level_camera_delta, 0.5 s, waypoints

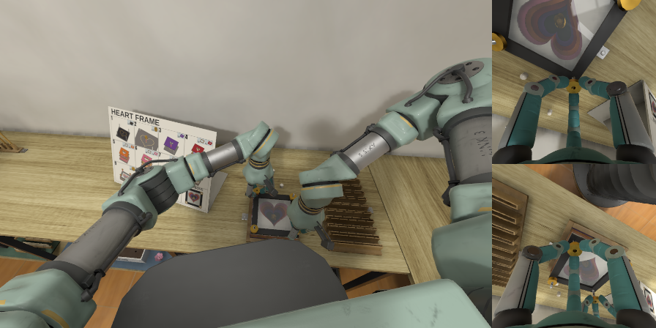R 154 581 234, 0 100 0, -99 0 15, 19, tips 0 -17 146, 16 9 146, -15 9 147. L 37 583 372, 0 100 0, -57 0 -82, 19, tips 0 17 146, 15 -9 146, -15 -9 146. Base. Camera 668, 0 77 64, 100 0 0

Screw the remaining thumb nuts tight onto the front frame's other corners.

R500516499500524500485t500507497i491495496m510494495 L500516501501523500486t500491496i486506493m513507493 B500500500
